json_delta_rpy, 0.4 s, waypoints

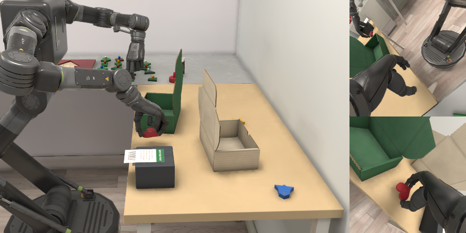R 416 -340 857, 0 0 -100, 97 25 0, 45, tips 15 17 124, 23 77 125, 6 78 125, -10 42 57, -22 42 52. L 344 195 896, 5 21 -98, 22 95 21, 62, tips 15 -8 124, 24 -85 125, 7 -85 125, -10 -40 66, -22 -39 60. Base. Camera 428 -1575 1455, 5 91 -40, 100 -5 1

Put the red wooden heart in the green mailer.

{"right": {"position": {"x": 0.1, "y": 9.1, "z": 11.2}, "rotation": {"roll": 0.3, "pitch": 0.2, "yaw": 0.3}, "grip": 0.31, "thumb": {"thumb_x": 0.4, "thumb_y": 16.6, "thumb_z": -3.1}, "index": {"index_x": -0.9, "index_y": -9.0, "index_z": -1.9}, "middle": {"middle_x": -0.2, "middle_y": -8.0, "middle_z": -2.0}, "ring": {"ring_x": -0.2, "ring_y": 0.2, "ring_z": -0.1}, "little": {"little_x": 0.1, "little_y": -0.1, "little_z": -0.9}}, "left": {"position": {"x": 0.0, "y": 0.0, "z": -0.1}, "thumb": {"thumb_x": -0.2, "thumb_y": 0.6, "thumb_z": 0.0}, "index": {"index_x": 0.0, "index_y": -0.4, "index_z": -0.8}, "middle": {"middle_x": 0.0, "middle_y": 0.7, "middle_z": 0.1}, "little": {"little_x": 0.2, "little_y": 0.0, "little_z": -0.4}}}
